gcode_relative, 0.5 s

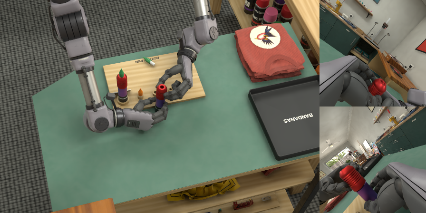R 243 52 859, -59 78 -23, 80 61 0, 22, tips 15 28 124, 22 66 125, 5 65 125, -12 43 55, -28 40 51. L 238 65 922, 34 -91 -23, -94 -35 -1, 26, tips 15 -27 124, 22 -69 125, 5 -68 125, -11 -40 63, -27 -38 57. Base. Camera 1181 -223 2321, -53 16 -83, 25 97 3

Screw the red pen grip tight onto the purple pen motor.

T1 G91 G1 X0.0 Y0.0 Z0.0 A0.0 B0.0 C0.0 S7.6
T2 G91 G1 X6.8 Y-3.7 Z4.7 A0.4 B0.0 C-57.4 S11.6
T2 M100 (thumb) -1.5 16.9 5.5
T2 M100 (index) 0.9 -7.9 2.1
T2 M100 (middle) 0.0 -8.1 2.6
T2 M100 (ring) -0.1 0.0 -0.5
T2 M100 (little) -0.1 0.0 -1.4
